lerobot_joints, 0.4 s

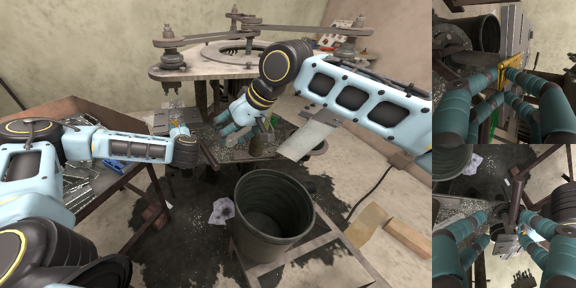R joints 108 -3 -85 68 108 -73 -68, 464 181 299, 9 44 -89, -79 58 21, 39, tips 19 -28 131, 19 28 131, -19 28 131, -19 -28 131. L joints 95 72 -112 127 -165 96 108, 510 415 191, 63 68 -37, 25 27 93, 1, tips 18 7 129, 19 -10 132, -19 -5 130, -19 6 130. Torso joints 519. Base. Head 29 40. Camera 128 42 573, 67 36 -65, 48 -88 0
{"right_j1.pos": 107.9, "right_j2.pos": -2.7, "right_j3.pos": -85.4, "right_j4.pos": 68.2, "right_j5.pos": 108.1, "right_j6.pos": -73.2, "right_j7.pos": -68.3, "right_grip.pos": 35, "right_thumb_x.pos": 18.6, "right_thumb_y.pos": -28.0, "right_thumb_z.pos": 131.1, "right_index_x.pos": 18.6, "right_index_y.pos": 27.7, "right_index_z.pos": 131.1, "right_middle_x.pos": -18.6, "right_middle_y.pos": 27.7, "right_middle_z.pos": 131.1, "right_ring_x.pos": -18.6, "right_ring_y.pos": -27.7, "right_ring_z.pos": 131.1, "left_j1.pos": 95.4, "left_j2.pos": 72.4, "left_j3.pos": -111.6, "left_j4.pos": 127.1, "left_j5.pos": -164.8, "left_j6.pos": 96.2, "left_j7.pos": 107.6, "left_grip.pos": 1, "left_thumb_x.pos": 18.5, "left_thumb_y.pos": 7.4, "left_thumb_z.pos": 128.9, "left_index_x.pos": 18.6, "left_index_y.pos": -9.9, "left_index_z.pos": 131.6, "left_middle_x.pos": -18.6, "left_middle_y.pos": -4.7, "left_middle_z.pos": 129.9, "left_ring_x.pos": -18.6, "left_ring_y.pos": 5.6, "left_ring_z.pos": 129.7, "t1.pos": 518.8, "forward.pos": 0.0, "left.pos": 0.0, "turn_left.pos": 0.0, "pan.pos": 28.6, "tilt.pos": 40.2}

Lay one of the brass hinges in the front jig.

{"right_j1.pos": 107.9, "right_j2.pos": -2.8, "right_j3.pos": -85.4, "right_j4.pos": 68.0, "right_j5.pos": 108.1, "right_j6.pos": -73.3, "right_j7.pos": -68.4, "right_grip.pos": 36, "right_thumb_x.pos": 18.6, "right_thumb_y.pos": -27.9, "right_thumb_z.pos": 131.2, "right_index_x.pos": 18.6, "right_index_y.pos": 28.2, "right_index_z.pos": 131.3, "right_middle_x.pos": -18.6, "right_middle_y.pos": 28.2, "right_middle_z.pos": 131.3, "right_ring_x.pos": -18.6, "right_ring_y.pos": -28.2, "right_ring_z.pos": 131.3, "left_j1.pos": 95.6, "left_j2.pos": 72.5, "left_j3.pos": -111.7, "left_j4.pos": 127.1, "left_j5.pos": -164.4, "left_j6.pos": 96.0, "left_j7.pos": 107.5, "left_grip.pos": 13, "left_thumb_x.pos": 18.4, "left_thumb_y.pos": 15.9, "left_thumb_z.pos": 129.5, "left_index_x.pos": 18.6, "left_index_y.pos": -17.3, "left_index_z.pos": 130.8, "left_middle_x.pos": -18.6, "left_middle_y.pos": -13.8, "left_middle_z.pos": 130.2, "left_ring_x.pos": -18.6, "left_ring_y.pos": 13.7, "left_ring_z.pos": 130.0, "t1.pos": 518.1, "forward.pos": -0.2, "left.pos": 0.0, "turn_left.pos": 0.0, "pan.pos": 28.6, "tilt.pos": 40.2}
